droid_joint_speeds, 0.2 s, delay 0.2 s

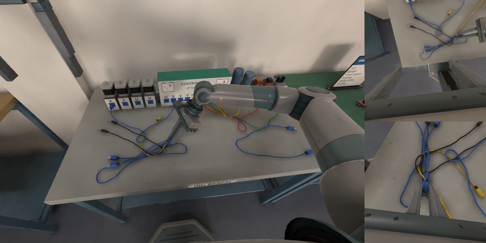R joints 73 34 -86 111 -91 64 -30, 511 -10 40, -11 48 -87, 97 23 0, 17. L joints 141 48 -107 113 128 -98 62, 456 257 423, 0 0 -100, 0 -100 0, 128. Torso joints 729. Base. Camera 133 -9 591, 65 -8 -75, -12 -99 0

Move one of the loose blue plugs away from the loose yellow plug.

[-0.09, 0.02, -0.05, 0.54, -0.54, 0.00, 0.88, 1.00, 0.00, 0.00, 0.00, 0.00, 0.00, 0.00, 0.00, 0.00, 0.000, 0.000, 0.000, 0.00]
